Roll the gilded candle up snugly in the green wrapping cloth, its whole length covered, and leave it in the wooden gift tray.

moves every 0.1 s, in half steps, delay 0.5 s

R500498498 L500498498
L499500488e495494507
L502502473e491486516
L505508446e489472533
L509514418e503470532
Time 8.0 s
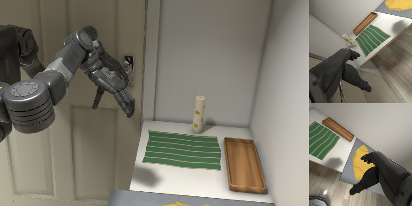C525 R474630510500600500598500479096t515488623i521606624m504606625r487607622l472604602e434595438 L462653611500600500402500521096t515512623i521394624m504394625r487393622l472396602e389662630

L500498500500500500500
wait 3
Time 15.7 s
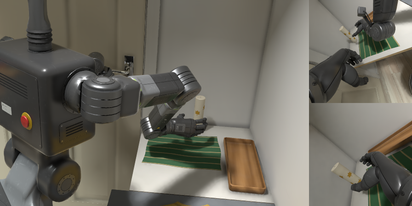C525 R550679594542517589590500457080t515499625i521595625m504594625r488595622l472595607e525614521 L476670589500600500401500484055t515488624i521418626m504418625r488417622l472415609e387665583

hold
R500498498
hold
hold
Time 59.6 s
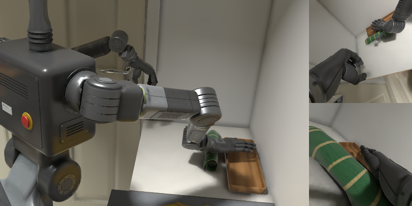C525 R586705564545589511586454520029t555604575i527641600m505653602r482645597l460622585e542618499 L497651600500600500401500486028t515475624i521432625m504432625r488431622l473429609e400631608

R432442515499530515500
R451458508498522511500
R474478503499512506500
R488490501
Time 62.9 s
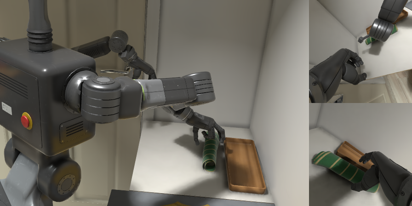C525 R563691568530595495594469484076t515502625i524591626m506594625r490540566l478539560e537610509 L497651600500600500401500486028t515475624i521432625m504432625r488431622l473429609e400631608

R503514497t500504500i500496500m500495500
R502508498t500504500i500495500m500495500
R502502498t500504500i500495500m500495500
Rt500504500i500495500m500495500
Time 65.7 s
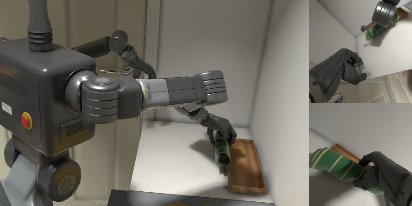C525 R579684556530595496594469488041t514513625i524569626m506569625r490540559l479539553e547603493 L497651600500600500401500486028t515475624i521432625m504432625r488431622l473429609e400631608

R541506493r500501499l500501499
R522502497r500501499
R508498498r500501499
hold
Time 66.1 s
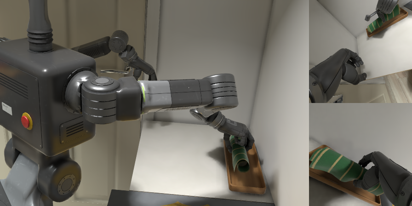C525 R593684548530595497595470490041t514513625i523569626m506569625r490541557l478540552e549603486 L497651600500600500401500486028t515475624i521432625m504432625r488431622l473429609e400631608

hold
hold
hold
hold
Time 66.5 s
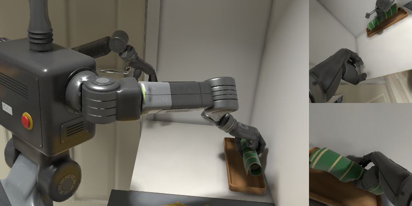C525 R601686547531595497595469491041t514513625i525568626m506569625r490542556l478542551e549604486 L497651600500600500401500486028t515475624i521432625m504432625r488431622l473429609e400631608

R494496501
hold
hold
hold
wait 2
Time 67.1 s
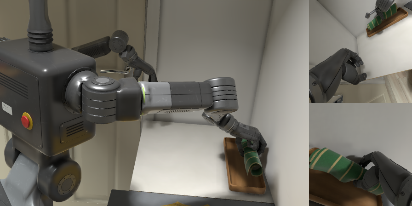C525 R601686547531595497595469491041t514513625i525568626m506569625r490543556l478542551e549604486 L497651600500600500401500486028t515475624i521432625m504432625r488431622l473429609e400631608

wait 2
R498502500
R498510500
R498522498500500502500
R498530498501500504500
R492530500501500506500
R486526501502500508500
R480518502502500508500
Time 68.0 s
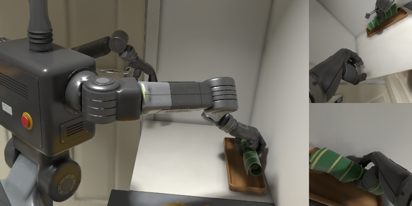C525 R600687548531595497595469491041t514513625i525568626m506569625r490543556l478542551e549605487 L497651600500600500401500486028t515475624i521432625m504432625r488431622l473429609e400631608

R478516501500500508500
R480508502
R486504501
hold
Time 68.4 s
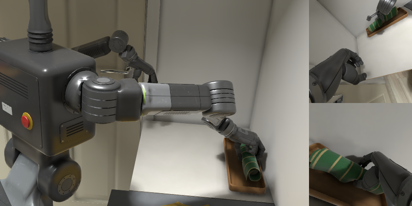C525 R600693548528596497595472491041t514513625i525568626m506569625r490543556l478542551e548608488 L497651600500600500401500486028t515475624i521432625m504432625r488431622l473429609e400631608

hold
R498496498
hold
hold
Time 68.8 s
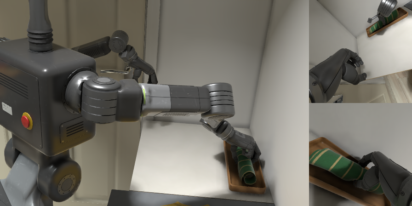C525 R596696548524597497597476490041t514513625i525568626m506569626r490543556l478542551e548609488 L497651600500600500401500486028t515475624i521432625m504432625r488431622l473429609e400631608

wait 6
Rt503525496i498490498m500492497r500500501l500500501
Rt502512499i499502500m500503499r500499504l501497503
Rt501501500i500512500m500511500r500498508l501498507
Rt501497500i500513500m500512500r500498506l501498507
Rt500494500i499511499m501510500
R498498498t500496500i499504500m500504500r500500502
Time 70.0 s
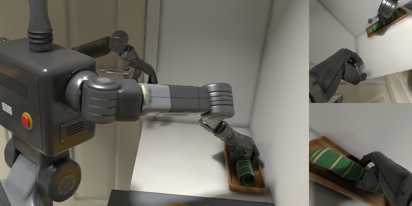C525 R596697548524597498597476490041t514513625i525568626m506569626r490543556l478542551e548610488 L497651600500600500401500486028t515475624i521432625m504432625r488431622l473429609e400631608

Rr500500502l500500501
Ri500499500l500500501
R498494498r500500502
R496486499
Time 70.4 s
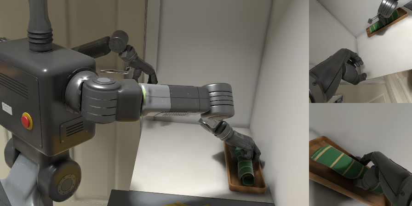C525 R596696548524597498597476490052t515514625i524581626m506580626r490541563l479539558e548609488 L497651600500600500401500486028t515475624i521432625m504432625r488431622l473429609e400631608

R492472500
R488460501
R480448502
R470440502
R452438504
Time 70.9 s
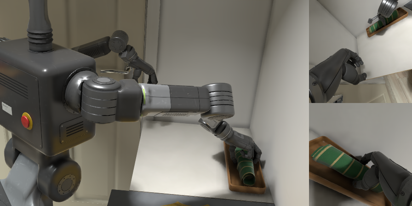C525 R596696548524597497597476490057t515511625i524582626m506583626r490540566l479539560e548609488 L497651600500600500401500486028t515475624i521432625m504432625r488431622l473429609e400631608

R434440506
R416444508
R408446507
R406450510
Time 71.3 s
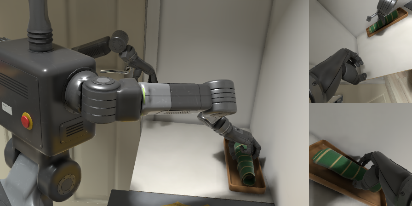C525 R593689548524597498597476490057t515511625i524582626m506583626r490540566l479539560e549604485 L497651600500600500401500486028t515475624i521432625m504432625r488431622l473429609e400631608

R412452509
R430462507
R450474505
R474486501
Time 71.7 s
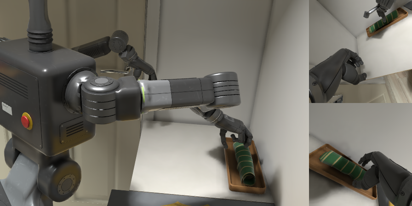C525 R581678550524597498597476491057t515511625i524582626m506583626r490540566l479539560e550597485 L497651600500600500401500486028t515475624i521432625m504432625r488431622l473429609e400631608

hold
hold
hold
hold
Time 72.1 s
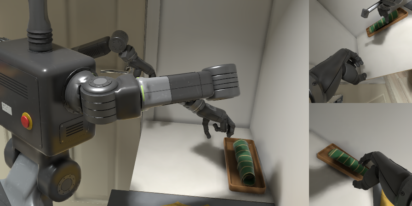C525 R565670551524597498597476491057t515511625i524582626m506583626r490540566l479539560e549593487 L497651600500600500401500486028t515475624i521432625m504432625r488431622l473429609e400631608

hold
hold
hold
hold
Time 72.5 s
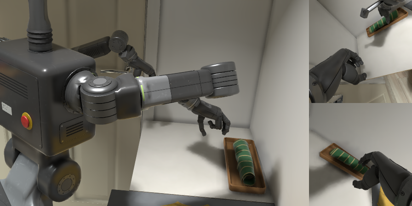C525 R563669551524597497597476490057t515511625i524582626m506583626r490540566l479539560e549593488 L497651600500600500401500486028t515475624i521432625m504432625r488431622l473429609e400631608

hold
hold
hold
hold
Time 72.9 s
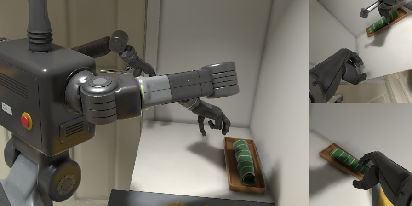C525 R563669551524597497597476490057t515511625i524582626m506583626r490540566l479539560e549593488 L497651600500600500401500486028t515475624i521432625m504432625r488431622l473429609e400631608

hold
hold
hold
hold
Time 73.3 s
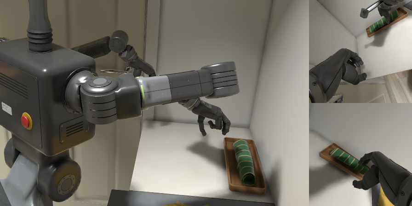C525 R563669551524597497597476490057t515511625i524582626m506583626r490540566l479539560e549593488 L497651600500600500401500486028t515475624i521432625m504432625r488431622l473429609e400631608

done
